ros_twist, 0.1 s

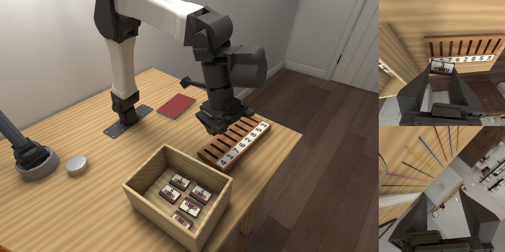R 280 -299 116, 86 9 -50, 24 80 55, 75. L 413 339 115, 20 3 -98, 37 92 10, 49. Camera 613 -20 493, -47 57 -67, 80 59 -6

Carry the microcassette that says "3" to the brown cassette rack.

right_twist: {linear: {x: 0.000, y: 0.000, z: 0.000}, angular: {x: 0.00, y: 0.00, z: 0.00}}
right_gripper: {position: 0.075}
left_twist: {linear: {x: 0.016, y: 0.125, z: -0.128}, angular: {x: 0.23, y: 0.63, z: -1.16}}
left_gripper: {position: 0.046}
